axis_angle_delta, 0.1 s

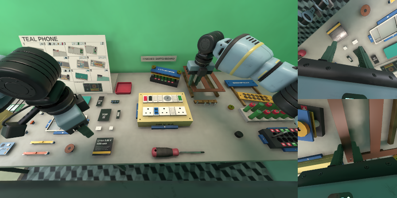R 637 -238 65, 0 0 -100, 2 -100 0, 23. L 356 209 125, 0 1 -100, 73 68 0, 55. Base. Head 0 50. Camera 204 0 448, 64 0 -77, 0 -100 0

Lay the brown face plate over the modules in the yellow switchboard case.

right position: -0.3 0.2 4.6; rotation: -0.80 -0.57 0.19 0.3; gripper: 0.0
left position: 0.0 0.0 0.0
base: 0.0 0.0 0.0
head: 0.1 -0.1
